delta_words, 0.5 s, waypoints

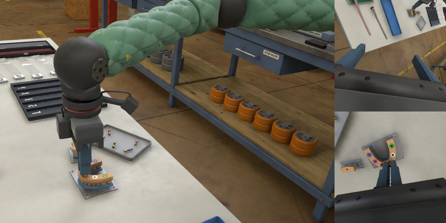R -124 405 532, 0 100 0, 41 0 -91, 5. L 367 200 239, -66 68 33, 4 -40 91, 110. Camera 1255, 4 45 89, 100 -9 0

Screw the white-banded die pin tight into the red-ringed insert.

R down 1 cw 65 open 1 L tipaway 0
